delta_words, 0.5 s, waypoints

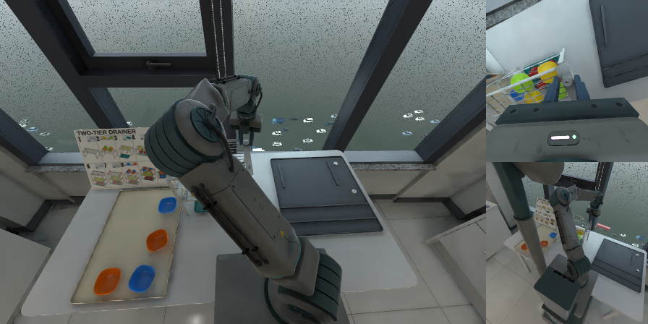R 13 492 541, 1 100 0, 98 -1 -21, 28. Base. Camera 790, 0 75 66, 100 0 0

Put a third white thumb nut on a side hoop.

R right 1 up 14 tipaway 0 open 3 B500500500
